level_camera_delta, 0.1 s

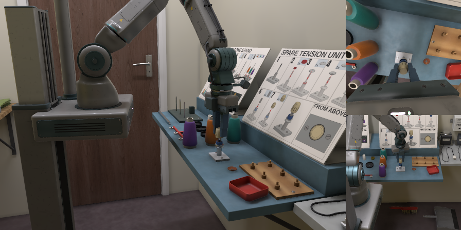R 145 277 865, 0 100 0, 47 0 -88, 25. Base. Camera 365, 0 25 97, 100 1 0

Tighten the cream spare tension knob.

R500500500500556501475 B500500500
